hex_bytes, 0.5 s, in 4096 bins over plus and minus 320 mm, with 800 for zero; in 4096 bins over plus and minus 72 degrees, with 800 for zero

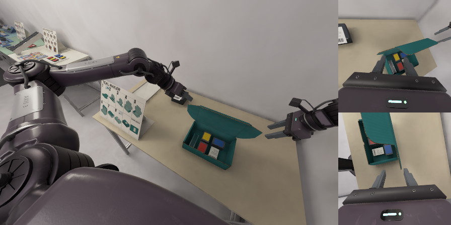R 454 438 269, -29 92 27, 62 -3 78, 50. L 87 378 435, 70 70 14, 49 -33 -81, 50. Base. Head 26 49. Camera 718, 0 75 66, 100 0 0

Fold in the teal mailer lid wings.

8088578198178377338A87F671C92870C63DCDF8B1800800800800800
